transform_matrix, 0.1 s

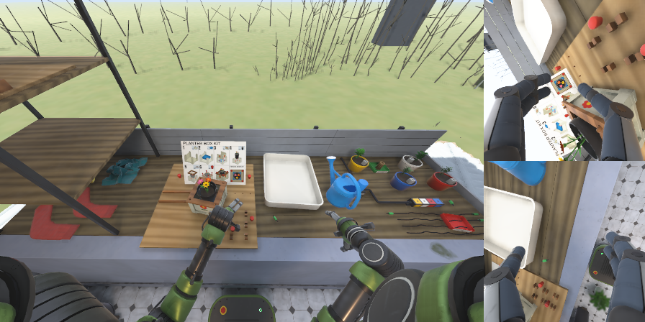R 372 -390 255, 37 -18 -91, -91 -29 -31, 124, tips 0 -71 145, 12 70 147, -12 70 147. L 513 33 184, 73 -37 -57, -31 58 -76, 41, tips 0 30 145, 12 -29 147, -12 -29 146. Base. Head 0 46. Camera 113 0 928, 70 0 -72, 0 -100 0
right matrix: 0.211 -0.905 0.369 0.372 -0.939 -0.292 -0.180 -0.390 0.271 -0.308 -0.912 0.255; gripper: 0.124; thumb: 0.000 -0.071 0.145; index: 0.012 0.070 0.147; middle: -0.012 0.070 0.147
left matrix: -0.609 -0.306 0.732 0.513 -0.731 0.576 -0.366 0.033 -0.310 -0.758 -0.575 0.184; gripper: 0.041; thumb: 0.000 0.030 0.145; index: 0.012 -0.029 0.147; middle: -0.012 -0.029 0.146
base: 0.000 0.000 0.000
head: -0.001 0.798

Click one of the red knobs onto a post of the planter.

left matrix: -0.802 -0.030 0.596 0.525 -0.340 0.844 -0.415 -0.007 -0.491 -0.536 -0.687 0.169; gripper: 0.042; thumb: 0.000 0.030 0.146
